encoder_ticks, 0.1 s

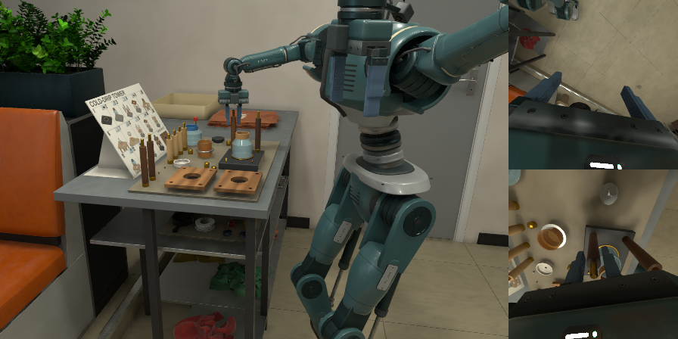R joints 95 104 -107 106 -94 79 97, 290 -537 154, -1 0 -100, -100 6 1, 31. L joints 26 118 -6 115 123 -98 20, 290 420 413, 0 0 -100, 0 100 0, 110. Torso joints 456. Base. Camera 603 1025 534, -23 -91 -34, -97 24 2
3127,3227,836,3259,975,2951,3148,31,2339,3393,1981,3360,3442,938,2271,110,456,0,0,2048

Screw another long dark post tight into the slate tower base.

3143,3230,823,3260,971,2953,2828,31,2339,3393,1981,3360,3443,938,2271,110,456,0,0,2048
